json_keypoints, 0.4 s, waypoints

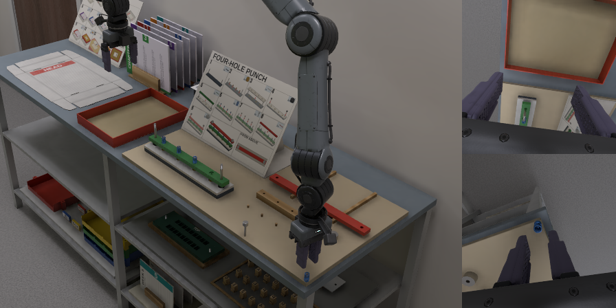R -57 -669 87, 0 0 -100, -99 16 0, 27. L 40 291 266, 0 0 -100, 100 0 0, 94. Base. Camera -1023 -1422 1145, 58 62 -53, 74 -67 2
{"right": {"points": [-56.6, -669.4, 207.2, -33.3, -673.0, 87.2, -80.0, -665.3, 87.3]}, "left": {"points": [39.9, 291.0, 385.6, 97.2, 290.7, 265.7, -16.8, 290.9, 265.5]}, "base": [0.0, 0.0, 0.000]}

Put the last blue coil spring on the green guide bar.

{"right": {"points": [-56.0, -673.2, 158.3, -32.7, -676.9, 38.3, -79.5, -669.3, 38.3]}, "left": {"points": [40.1, 291.1, 385.8, 97.4, 290.8, 265.9, -16.6, 291.0, 265.7]}, "base": [0.0, 0.1, 0.000]}
